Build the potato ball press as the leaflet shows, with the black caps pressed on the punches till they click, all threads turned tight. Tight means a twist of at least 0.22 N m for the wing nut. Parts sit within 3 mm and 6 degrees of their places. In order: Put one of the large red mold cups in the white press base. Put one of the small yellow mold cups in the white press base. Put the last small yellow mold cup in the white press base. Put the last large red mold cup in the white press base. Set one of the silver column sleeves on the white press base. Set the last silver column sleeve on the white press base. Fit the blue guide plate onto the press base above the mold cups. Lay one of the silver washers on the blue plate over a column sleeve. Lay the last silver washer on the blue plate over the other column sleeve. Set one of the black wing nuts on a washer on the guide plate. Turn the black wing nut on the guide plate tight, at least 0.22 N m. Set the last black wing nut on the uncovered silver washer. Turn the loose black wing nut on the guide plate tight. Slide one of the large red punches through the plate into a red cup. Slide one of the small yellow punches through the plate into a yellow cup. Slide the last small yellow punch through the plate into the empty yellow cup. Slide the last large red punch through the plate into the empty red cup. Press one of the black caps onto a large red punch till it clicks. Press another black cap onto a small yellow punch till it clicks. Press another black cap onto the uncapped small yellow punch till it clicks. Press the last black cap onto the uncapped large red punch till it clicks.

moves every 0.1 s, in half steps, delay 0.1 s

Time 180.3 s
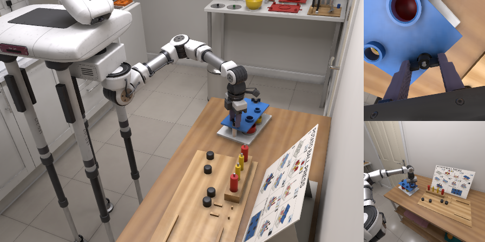C535 R542717556500600501517501401041e487658628

R500500498498618500500
R500500498498618500500
R500500498498618500500
R500500498498620502500
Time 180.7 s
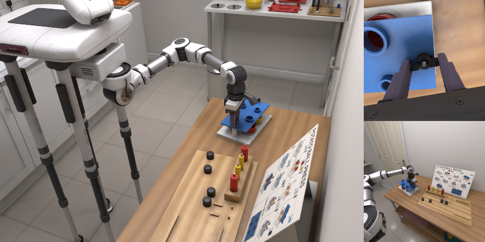C535 R542717556501600501436501423041e488662629

R500500498500620502500
R500500498500618502500
R500500498500614502500
R500500498500598502500
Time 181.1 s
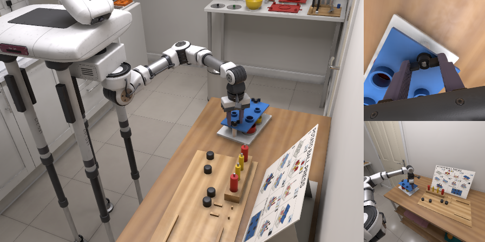C535 R542717556501600500400501499041e488666629

R500500498500578502500
R500500500500468500500
hold
hold
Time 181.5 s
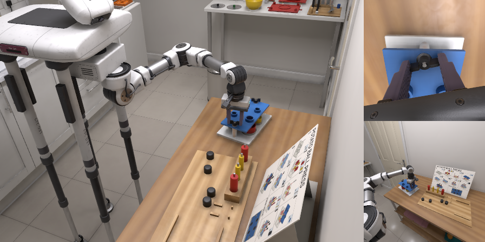C535 R542717556501600500401501514041e489666629

hold
hold
R500500500500504498500
R500500500500510498500
hold
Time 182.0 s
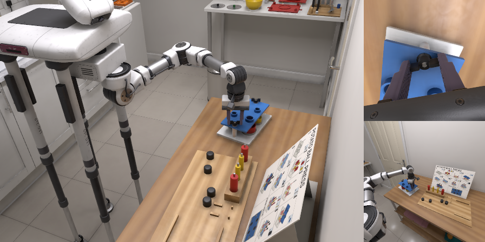C535 R542717556501600500401501514041e489666629

hold
R500500500500504498512
hold
hold
hold
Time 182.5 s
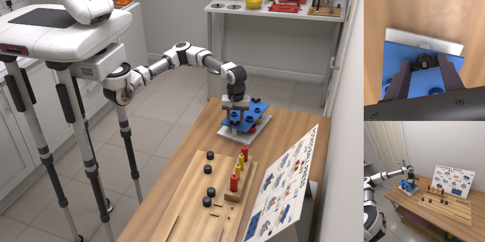C535 R542717556501600501401501516049e489666629

hold
hold
R500498500500500500500
R500484500
R501468494500500500488
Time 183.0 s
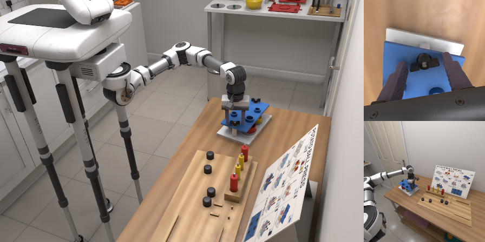C535 R542717556501600501401501516053e488665629

R503460466
R505460434
R506470411
R506480401
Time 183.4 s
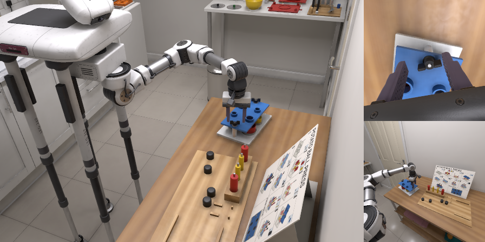C535 R543708546501600501401501516046e494660619

R507486397
R507488395
R507490397
R505490403
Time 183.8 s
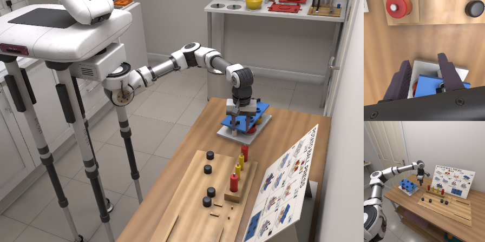C535 R544705524501600501401501516041e503658601

R505494424
R504500450498500500500
R503502476
hold
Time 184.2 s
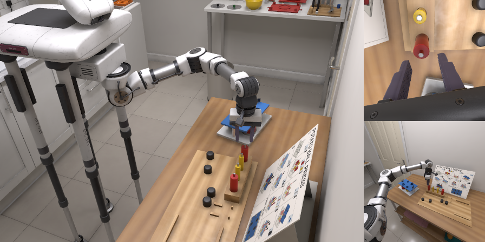C535 R545704509501600500401501516041e506657590

hold
R500500500
R500502500
R502514500
R504528503500500502500
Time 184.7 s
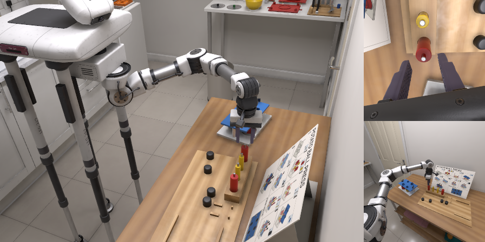C535 R545705509501600500401501516041e506658590

R502544502
R502550500
R500544500
R500534500
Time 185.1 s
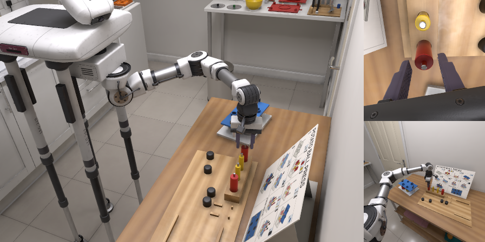C535 R546714509500600500401500516041e507663591

R500520500
hold
hold
R500498500500500500475
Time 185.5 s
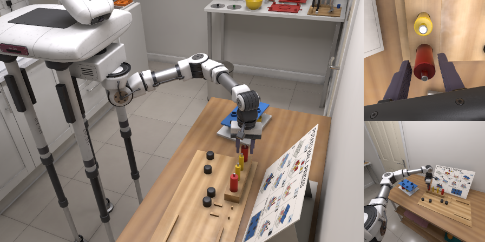C535 R546718509500600500401500516041e507664591

hold
hold
hold
hold
hold
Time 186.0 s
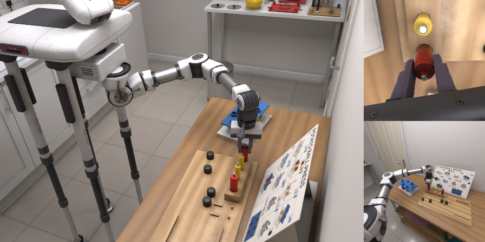C535 R546717509500600500401500516026e507664591

R500498500
R500480500
R500458500
R500428502
R502406511
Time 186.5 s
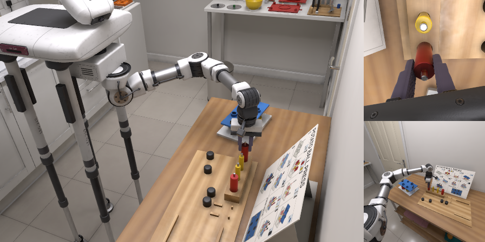C535 R546711509500600500401500516026e506660591

R503404533
R508420563
R509444586
R511462598
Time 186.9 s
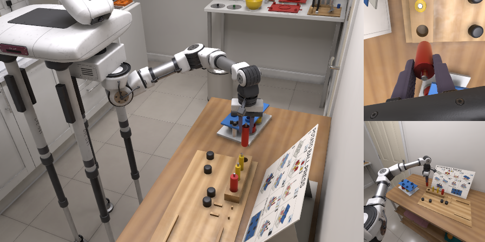C535 R547693519500600500401501516026e502652598

R511476604
R513486607
R513494607
R513498609
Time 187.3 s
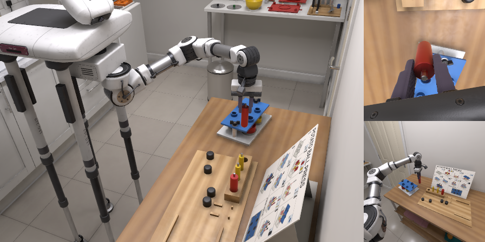C535 R549688541500600499401500516026e495651614

R511500608e467514561
R511500606502500502500e462502556
R513502607e455482550
R513502609
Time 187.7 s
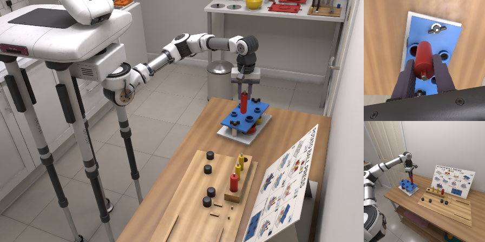C535 R552688565499600500401499516026e487651626

R511508606
R512514600
R510522573
R503526544
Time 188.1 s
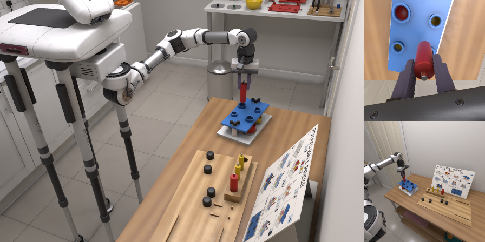C535 R555690587499600500401499516026e480653635

R500518518
R501506504
hold
hold
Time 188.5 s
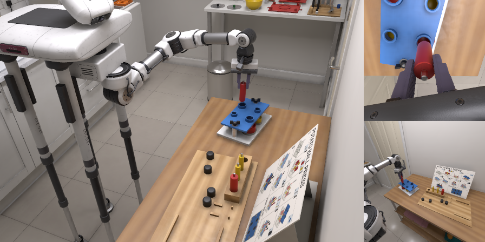C535 R555693591499600500401499516026e479655636

R500512500498500498500
R500526502
R500536502
R500542500
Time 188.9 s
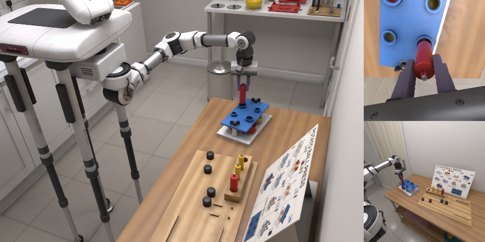C535 R555698591500600500401500516026e478657637

R500554500
R500564500
R500560500
R500546498500500500513
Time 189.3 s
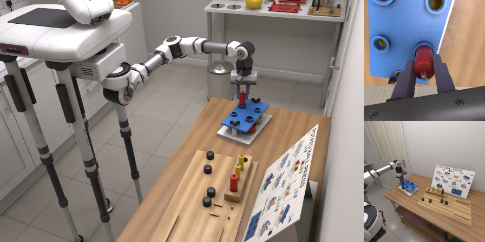C535 R555711591500600500401500516026e478663639

R500524500
R500506500
hold
hold
hold
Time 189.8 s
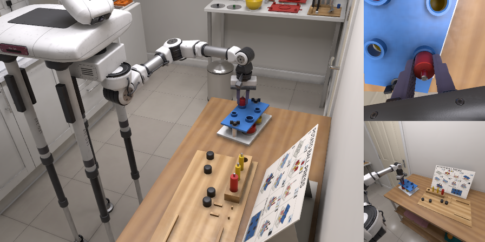C535 R555714591500600500401500516026e478665639

hold
hold
R500498500
R500480500
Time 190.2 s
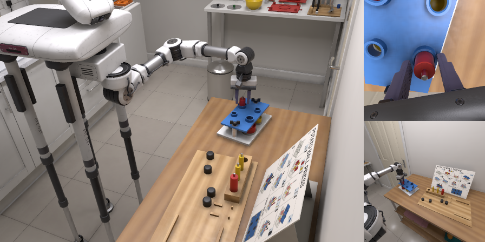C535 R555714591500600500401500516039e478665639

R500458500
R499430494
R497410483
R493414456
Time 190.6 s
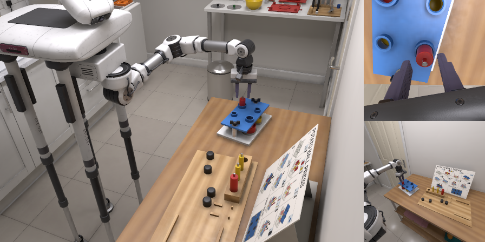C535 R555700589500600500401500516039e479658637

R490432429500500500493
R488456408
R486476399
R483494394
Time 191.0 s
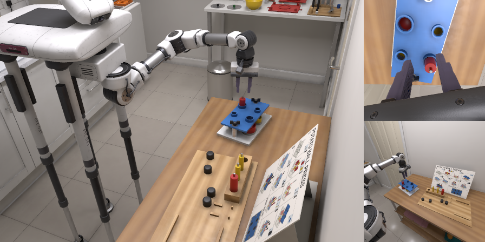C535 R552689571500600500401500516032e485651629

R483506394
R485514395
R485518395
R485520395
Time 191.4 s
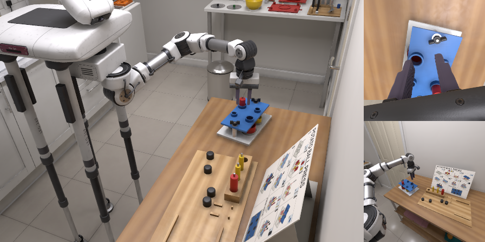C535 R548691548500600500401500516032e492650617

R484522397
R484524397
R484524397
R484524397500500500500
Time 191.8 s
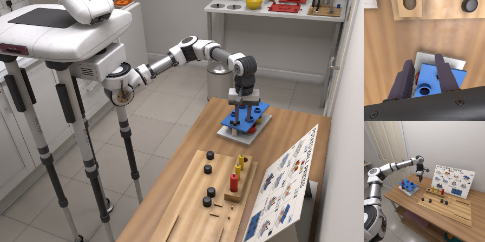C535 R545697525500600500401500516032e500651603

R484522397
R484522397
R485522401
R489522422
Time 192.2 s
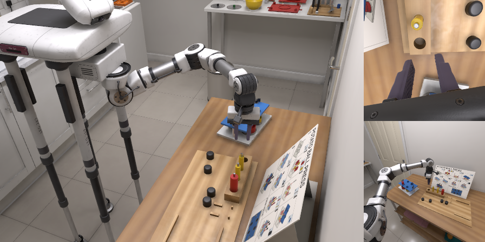C535 R541701503500600500401500516032e505653586

R492518449
R497510477
hold
R500498498
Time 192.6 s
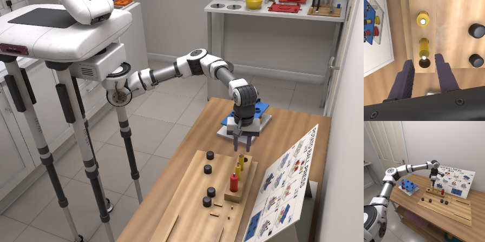C535 R540704496500600500401500516032e506654580

hold
R500502500
R500516502
R500532502
R502544500
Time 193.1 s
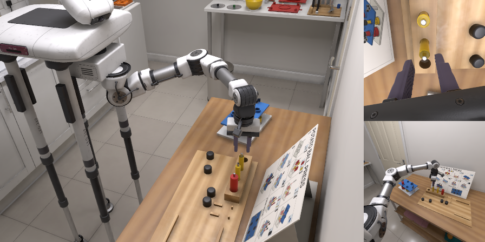C535 R540706496500600500401500516032e507656580

R502552500
R500548502
R500536502
R500518500
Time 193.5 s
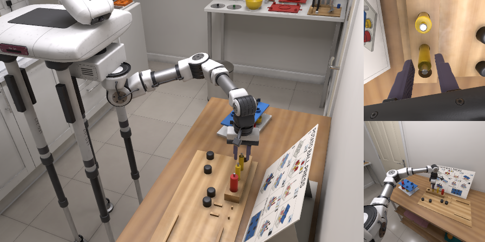C535 R541716496500600500401500516032e508660581

R500506500
hold
R500500500500500500476
hold
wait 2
